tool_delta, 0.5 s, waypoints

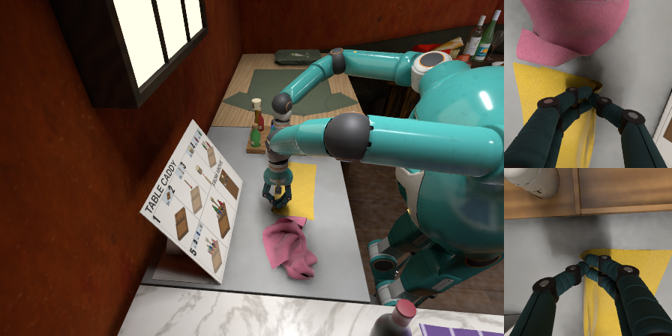R 89 679 941, 1 100 0, 99 -1 -12, 0, tips 0 -7 145, 12 4 146, -12 4 147. L 58 679 693, 1 100 0, -99 1 11, 0, tips 0 9 145, 12 -3 146, -12 -1 147. Base. Camera 711, -2 61 79, 100 4 0

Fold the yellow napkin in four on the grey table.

R500477508500500500500t500516492i500489495m500488494 L500531508500500500501t500485492i500510495m500512494
